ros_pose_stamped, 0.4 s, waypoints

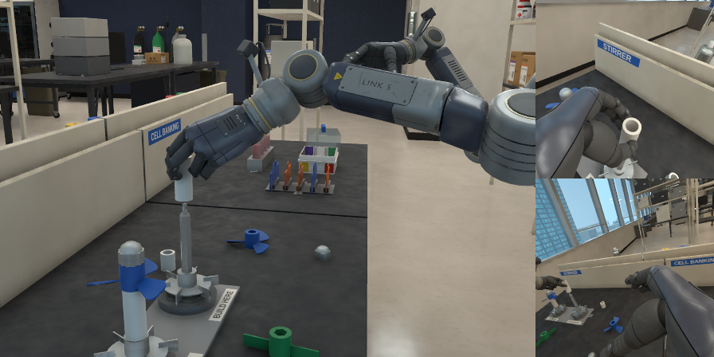R 535 -88 365, -2 85 -52, 94 19 27, 96, tips 15 -12 123, 21 106 124, 4 106 125, -13 107 122, -28 104 102. L 678 486 241, 65 -20 -73, -31 -95 -1, 22, tips 15 -28 124, 24 -65 126, 6 -64 125, -10 -42 56, -22 -42 51. Base. Camera 226 1157 438, 40 -88 -26, -91 -42 1
right_pose: {position: {x: 0.5354, y: -0.0876, z: 0.3653}, orientation: {x: -0.499, y: -0.716, z: -0.392, w: 0.290}}
right_gripper: {position: 0.0960}
right_thumb: {thumb_x: 0.0149, thumb_y: -0.0120, thumb_z: 0.1231}
right_index: {index_x: 0.0211, index_y: 0.1056, index_z: 0.1242}
right_middle: {middle_x: 0.0039, middle_y: 0.1063, middle_z: 0.1253}
right_ring: {ring_x: -0.0126, ring_y: 0.1067, ring_z: 0.1216}
right_little: {little_x: -0.0281, little_y: 0.1043, little_z: 0.1022}
left_pose: {position: {x: 0.6783, y: 0.4855, z: 0.2408}, orientation: {x: 0.919, y: -0.149, z: 0.361, w: 0.052}}
left_gripper: {position: 0.0215}
left_thumb: {thumb_x: 0.0150, thumb_y: -0.0276, thumb_z: 0.1239}
left_index: {index_x: 0.0236, index_y: -0.0646, index_z: 0.1256}
left_middle: {middle_x: 0.0060, middle_y: -0.0637, middle_z: 0.1247}
left_ring: {ring_x: -0.0097, ring_y: -0.0422, ring_z: 0.0559}
left_little: {little_x: -0.0219, little_y: -0.0417, little_z: 0.0511}
base: {forward: 0.0000, left: 0.0000, turn_left: 0.000}

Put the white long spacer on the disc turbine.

right_pose: {position: {x: 0.5354, y: -0.0877, z: 0.3654}, orientation: {x: -0.498, y: -0.716, z: -0.393, w: 0.291}}
left_pose: {position: {x: 0.6778, y: 0.4866, z: 0.1674}, orientation: {x: 0.919, y: -0.150, z: 0.362, w: 0.049}}
left_gripper: {position: 0.0066}
left_thumb: {thumb_x: 0.0160, thumb_y: -0.0375, thumb_z: 0.1216}
left_index: {index_x: 0.0228, index_y: -0.0586, index_z: 0.1234}
left_middle: {middle_x: 0.0059, middle_y: -0.0603, middle_z: 0.1235}
left_ring: {ring_x: -0.0098, ring_y: -0.0421, ring_z: 0.0560}
left_little: {little_x: -0.0216, little_y: -0.0417, little_z: 0.0511}
